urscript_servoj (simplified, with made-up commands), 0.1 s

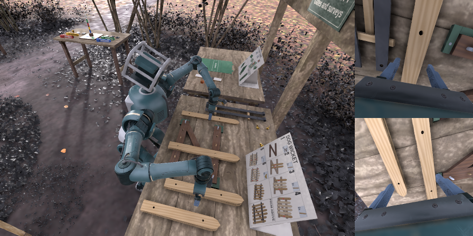R joints 130 71 -119 90 -78 99 -163, 433 -452 144, 0 0 -100, 0 100 0, 110. L joints 120 44 -126 109 -73 71 55, 436 207 38, 0 0 -100, 0 -100 0, 70. Torso joints 256. Base. Camera 407 -818 922, -16 71 -68, 97 24 2
right: servoj([2.2765, 1.2432, -2.0819, 1.5714, -1.3573, 1.7345, -2.8528])
right: rq_move(0)
left: servoj([2.1015, 0.7613, -2.1997, 1.9020, -1.2779, 1.2326, 0.9683])
left: rq_move(92)
set_torso([0.256])
set_base([0.000, 0.000, 0.0000])

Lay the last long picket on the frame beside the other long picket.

right: servoj([2.2782, 1.2425, -2.0810, 1.5702, -1.3565, 1.7369, -2.8531])
left: servoj([2.0408, 0.7738, -2.1778, 1.9023, -1.3304, 1.2222, 0.9831])
set_torso([0.255])
